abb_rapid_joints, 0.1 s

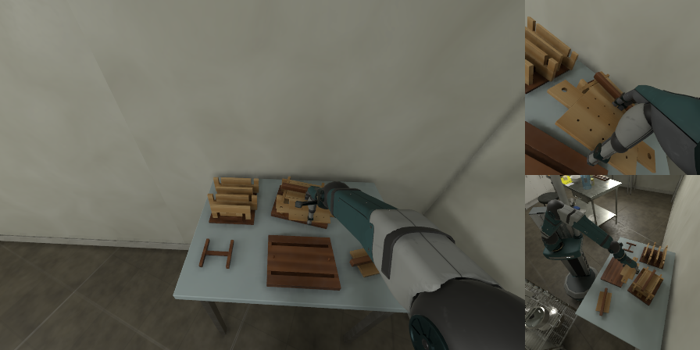R joints -64 34 89 19 7, 331 602 1027, -6 6 -100, 53 85 2, 92, tips 16 -7 124, 21 100 125, 4 100 125. Torso joints 649. Base. Head 65 41. Camera -24 250 1609, 32 68 -66, 90 -43 0
MoveAbsJ [-64.1,34.1,88.8,18.7,7.4], vmax, fine, tool0;
g_MoveTo 91.8;
Set_thumb [15.6,-6.7,124.5];
Set_index [21.2,100.0,125.4];
Set_middle [4.0,100.3,125.4];
Set_torso [649.3];
Set_base [0.0,0.0,0.0];
Set_head [64.8,41.3];

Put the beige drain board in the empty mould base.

MoveAbsJ [-65.2,27.0,100.5,14.6,7.4], vmax, fine, tool0;
g_MoveTo 76.7;
Set_thumb [16.5,9.7,127.1];
Set_index [20.4,89.1,127.2];
Set_middle [4.1,94.5,125.6];
Set_base [0.3,0.0,0.0];
